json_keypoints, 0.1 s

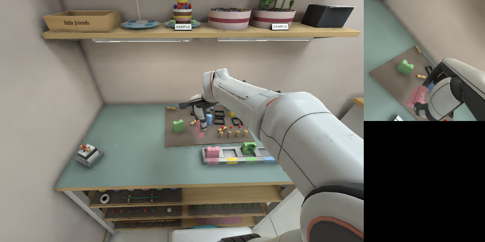R 556 49 139, -2 -12 -99, 98 20 -4, 30, tips 21 32 176, 22 101 178, 9 64 89, -14 60 80, -31 60 72. Base. Camera 25 154 621, 75 -3 -66, -3 -100 0
{"arm": {"points": [558.4, 63.6, 257.6, 531.8, 44.0, 139.6, 580.6, 53.7, 137.5], "thumb": [21.3, 31.6, 176.4], "index": [21.7, 101.1, 177.8], "middle": [9.3, 64.1, 89.1], "ring": [-14.0, 60.0, 79.6], "little": [-31.2, 59.7, 72.3]}, "base": [0.0, 0.0, 0.000]}

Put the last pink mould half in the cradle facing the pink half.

{"arm": {"points": [556.8, 56.9, 261.0, 534.6, 42.2, 142.7, 569.3, 43.0, 141.2], "thumb": [22.4, 49.9, 172.8], "index": [23.6, 83.7, 174.0], "middle": [9.3, 64.1, 89.0], "ring": [-14.2, 60.4, 79.2], "little": [-30.7, 59.7, 72.3]}, "base": [-0.2, 0.1, 0.000]}
